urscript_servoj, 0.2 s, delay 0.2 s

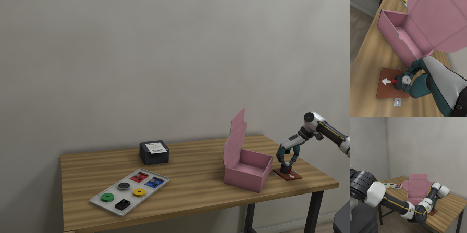R joints 34 36 72 60 -84 -51, 541 -423 856, -1 -1 -100, 73 69 -1, 17, tips 15 31 124, 23 64 125, 7 63 124, -10 40 61, -21 39 55. Torso joints 342. Base. Camera -50 903 1510, 68 -66 -32, -69 -72 4
servoj([0.5935, 0.6242, 1.2621, 1.0465, -1.4685, -0.8942])
rq_move(209)
set_thumb([0.015, 0.031, 0.124])
set_index([0.023, 0.064, 0.125])
set_middle([0.007, 0.063, 0.124])
set_ring([-0.010, 0.040, 0.061])
set_little([-0.021, 0.039, 0.055])
set_torso([0.342])
set_base([0.000, 0.000, 0.0000])

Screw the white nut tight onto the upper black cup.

servoj([0.3763, 0.5387, 1.5776, 0.5022, -1.2716, 0.0501])
rq_move(249)
set_thumb([0.016, 0.046, 0.120])
set_index([0.022, 0.057, 0.123])
set_middle([0.006, 0.057, 0.122])
set_ring([-0.010, 0.041, 0.057])
set_little([-0.021, 0.041, 0.052])
set_base([0.000, 0.000, -0.0002])
